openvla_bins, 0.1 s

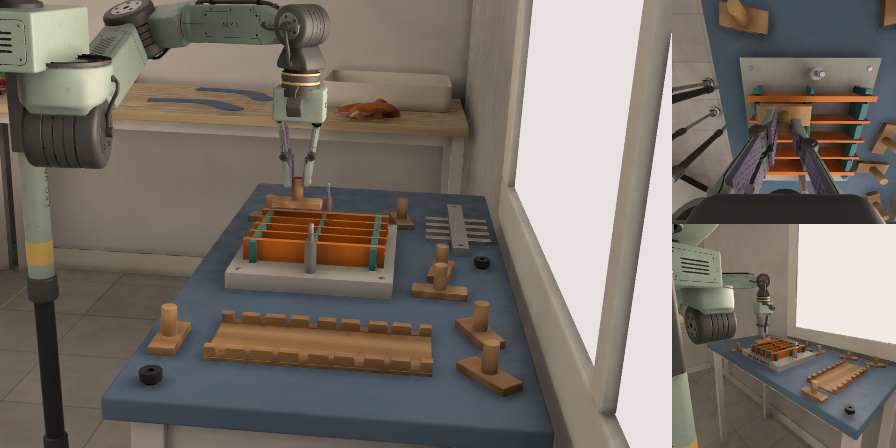R -64 -83 1442, -4 96 29, 99 7 -8, 18. Base. Camera 468, 4 -96 -29

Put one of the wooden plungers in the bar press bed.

128 129 128 128 128 128 17 128 128 128
